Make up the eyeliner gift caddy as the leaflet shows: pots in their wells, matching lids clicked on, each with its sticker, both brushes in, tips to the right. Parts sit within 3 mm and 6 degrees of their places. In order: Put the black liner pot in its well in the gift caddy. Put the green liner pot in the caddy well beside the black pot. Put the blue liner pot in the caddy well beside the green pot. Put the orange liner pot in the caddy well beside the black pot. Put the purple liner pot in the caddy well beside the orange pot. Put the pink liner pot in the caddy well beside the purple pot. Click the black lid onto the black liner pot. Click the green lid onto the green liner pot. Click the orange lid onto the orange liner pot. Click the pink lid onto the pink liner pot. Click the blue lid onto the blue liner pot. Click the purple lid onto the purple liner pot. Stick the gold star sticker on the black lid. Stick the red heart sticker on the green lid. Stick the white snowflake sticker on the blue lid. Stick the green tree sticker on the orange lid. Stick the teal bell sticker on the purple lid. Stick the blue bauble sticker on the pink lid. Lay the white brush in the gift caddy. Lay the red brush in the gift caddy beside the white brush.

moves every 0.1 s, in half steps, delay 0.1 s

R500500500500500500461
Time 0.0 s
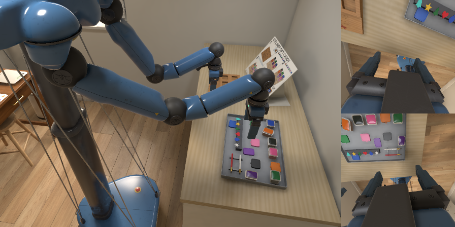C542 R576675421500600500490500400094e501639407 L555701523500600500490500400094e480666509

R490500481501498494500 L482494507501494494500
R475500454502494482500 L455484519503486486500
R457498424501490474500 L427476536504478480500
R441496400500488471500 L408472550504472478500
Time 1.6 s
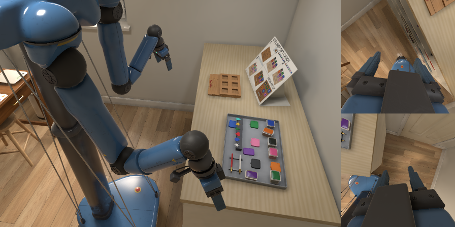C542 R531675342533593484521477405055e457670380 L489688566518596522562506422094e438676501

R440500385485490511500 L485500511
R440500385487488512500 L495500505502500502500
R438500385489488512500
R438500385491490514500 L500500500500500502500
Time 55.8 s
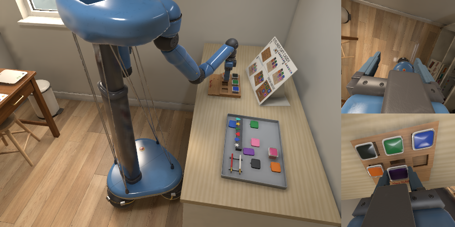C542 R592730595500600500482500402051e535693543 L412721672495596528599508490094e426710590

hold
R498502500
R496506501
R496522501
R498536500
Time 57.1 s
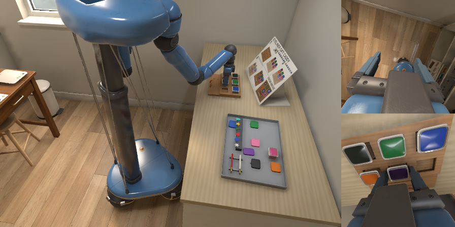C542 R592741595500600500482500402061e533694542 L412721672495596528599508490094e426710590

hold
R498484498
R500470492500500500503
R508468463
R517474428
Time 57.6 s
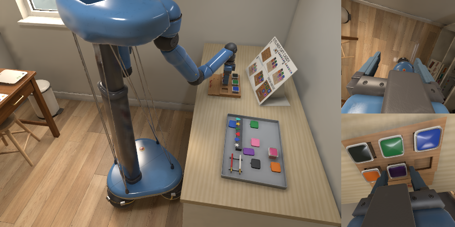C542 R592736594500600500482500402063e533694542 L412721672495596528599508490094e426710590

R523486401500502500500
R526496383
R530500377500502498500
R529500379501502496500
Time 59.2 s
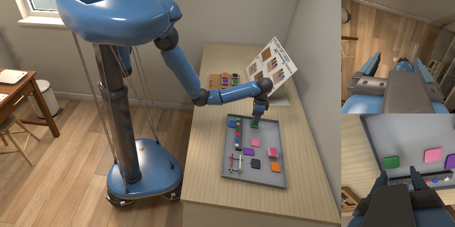C542 R614734491500600501477501403064e537699502 L412721672495596528599508490094e426710590

R529498379
R527498379
R526500383498502498500
R527500389
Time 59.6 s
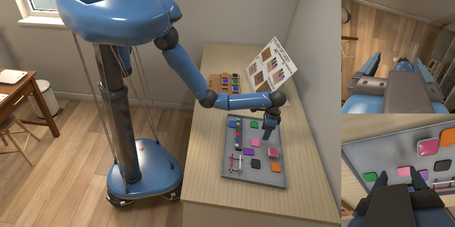C542 R620734464500600500477500403064e545693491 L412721672495596528599508490094e426710590

R524502407
R519506428
R513510456
R507510477
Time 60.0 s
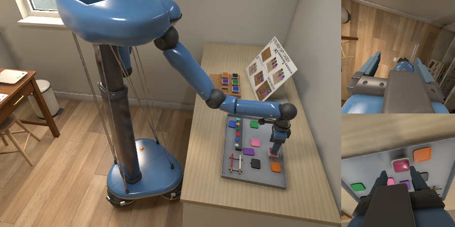C542 R624735445500600500476500403064e552684480 L412721672495596528599508490094e426710590

R502506490
R500502498
hold
hold
hold
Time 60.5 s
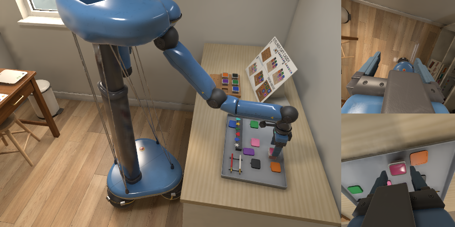C542 R625736443500600500476500403064e553682479 L412721672495596528599508490094e426710590

hold
hold
R502500502
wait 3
R500518500
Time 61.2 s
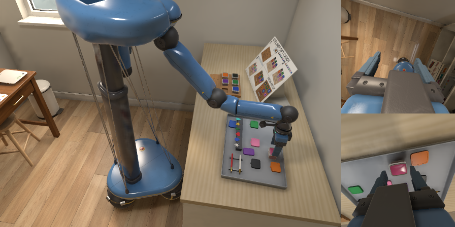C542 R625737443500600500476500403064e553682479 L412721672495596528599508490094e426710590

R500534500
R500528500
R500514500
hold
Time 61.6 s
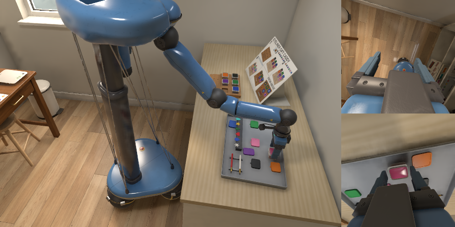C542 R625742443500600500476500403064e553682479 L412721672495596528599508490094e426710590

hold
R500500500500500500481
hold
hold
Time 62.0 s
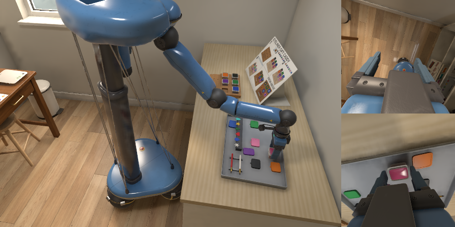C542 R625742443500600500476500403064e553683479 L412721672495596528599508490094e426710590

hold
hold
hold
hold
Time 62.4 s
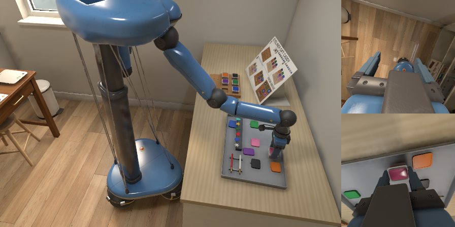C542 R625742443500600500476500403051e553682479 L412721672495596528599508490094e426710590

R500498500500500500493
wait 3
R498486500
R497470504
R494450519
R489436541
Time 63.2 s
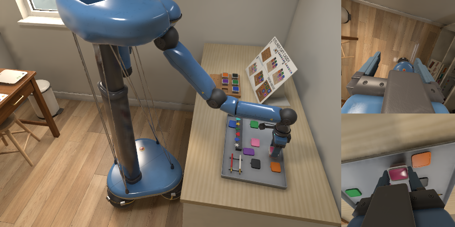C542 R625739444500600500476500403051e553683479 L412721672495596528599508490094e426710590

R479450573502498502500
R470472604502498502500
R465490619500498500500
R464498623499498496500
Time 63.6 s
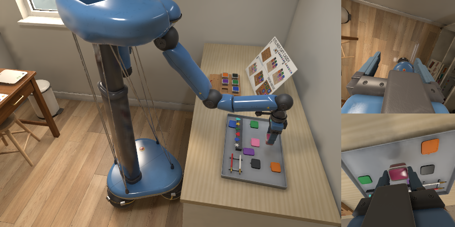C542 R621729458500600500477500403051e548689487 L412721672495596528599508490094e426710590

R464500623500498490500
R464500621500498488500
R464502621500498488500
R464502621502498490500
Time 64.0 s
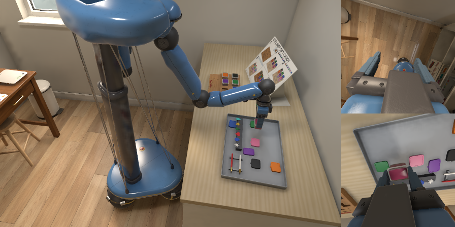C542 R613728485507600499478500402051e536699500 L412721672495596528599508490094e426710590

R464500621504498493500
R466500622505498495500
R466502622507498497500
R464502621506498499500
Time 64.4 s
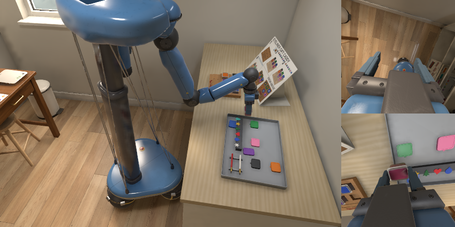C542 R606728512514599500480503402051e526704509 L412721672495596528599508490094e426710590

R464500621506498499500
R464500621506498501500
R464500621505498503500
R466500622505498503500
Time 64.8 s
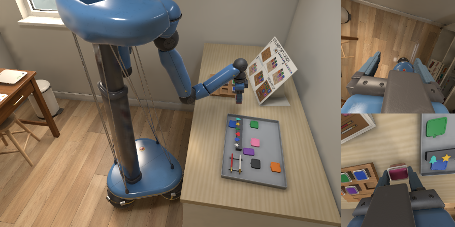C542 R599728538514599504481506402051e522705516 L412721672495596528599508490094e426710590

R467500618503498505500
R468500612503498505500
R472502596503498505500
R478506575501498506500
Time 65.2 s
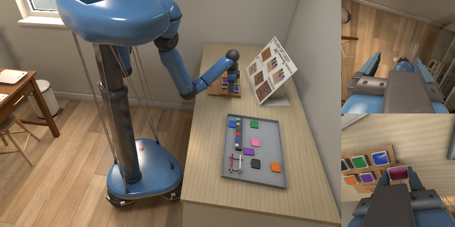C542 R592728563511599506482508402051e522704524 L412721672495596528599508490094e426710590

R485506550499500506500
R492506527499500506500
R498504512
R499502504500500502500
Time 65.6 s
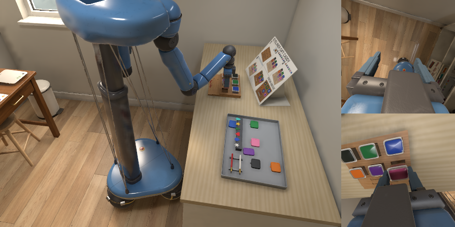C542 R589730575507600505482506402051e525702529 L412721672495596528599508490094e426710590

hold
hold
hold
R498522500494500507500
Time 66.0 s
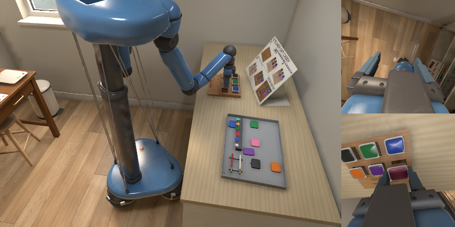C542 R589730576506600505482506402051e525702530 L412721672495596528599508490094e426710590

R496544501489500512500
R498544502492500509500
R500532500
R500520500
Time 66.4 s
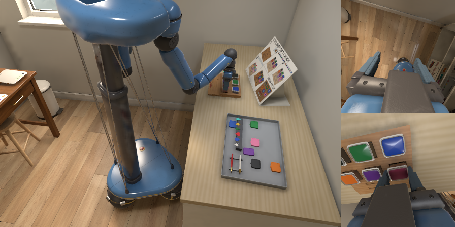C542 R588738576500600500482500402051e526701531 L412721672495596528599508490094e426710590

R500512500500500500510
hold
hold
R500500500
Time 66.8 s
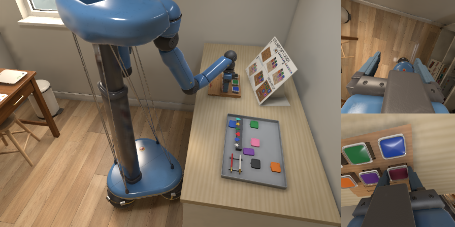C542 R588740576500600500482500402058e526701530 L412721672495596528599508490094e426710590

hold
hold
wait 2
R500484500
R501470494502500498500
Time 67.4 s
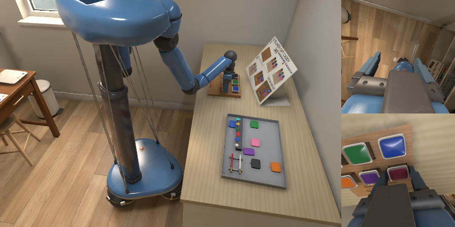C542 R588740576500600500482500402061e526701530 L412721672495596528599508490094e426710590

R503468464505500495500
R505476429506502491500
R510486402504502489500
R512496386502502490500
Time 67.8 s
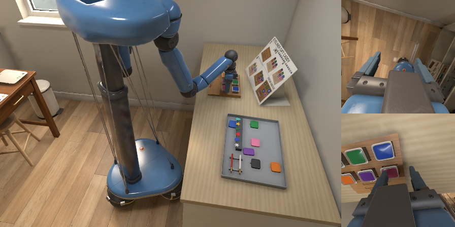C542 R589734566505600503482504402061e523703526 L412722672495596528599508490094e426710590

R513500380501502494500
R513500380499502496500
R512500382496502497500
R512502382495502497500
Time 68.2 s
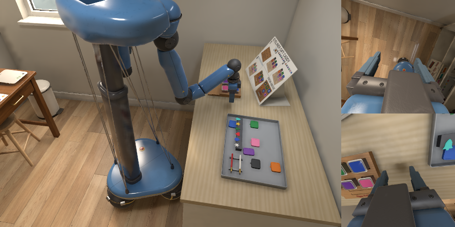C542 R591734539510599504480506402061e516707515 L412721672495596528599508490094e426710590

R513500380
R513500378494502499500
R513500378
R513500380494502501500
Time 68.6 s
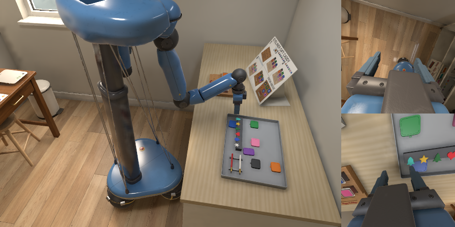C542 R594734513511599501479504402061e514708509 L412721672495596528599508490094e426710590

R515500380
R515500380495502503500
R513500380495502505500
R513500380497502505500
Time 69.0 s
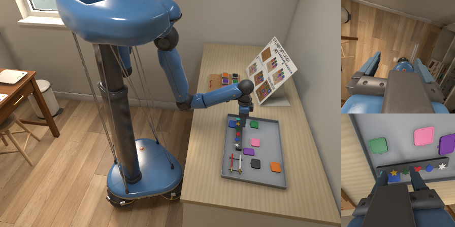C542 R596734487510600499478501402061e517707504 L412721672495596528599508490094e426710590

R513500378499502506500
R513500378500502508500
R515500379500502510500
R515500380502502511500
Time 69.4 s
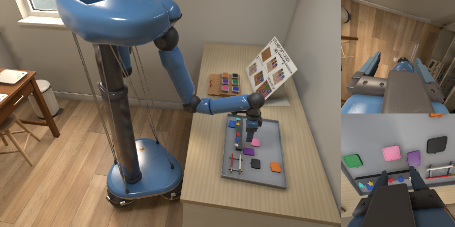C542 R598734461504600499477500403061e526703494 L412721672495596528599508490094e426710590

R513504386
R512508394500502502500
R507520418
R506532442
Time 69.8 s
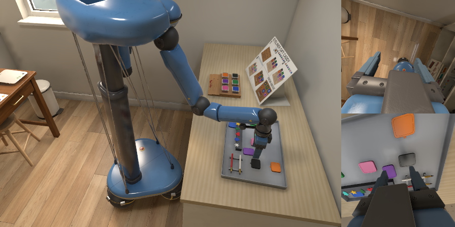C542 R600735439500600501476501403061e535696481 L412721672495596528599508490094e426710590

R504532470
R502522488
R502512498
R502504500
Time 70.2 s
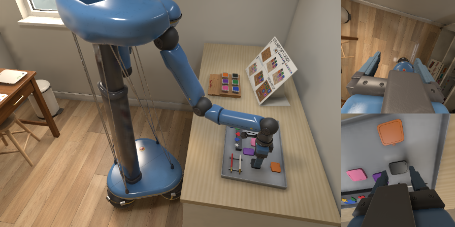C542 R601742431500600500476500403061e537694477 L412721672495596528599508490094e426710590

hold
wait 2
R500512500
R498522500
R498522500
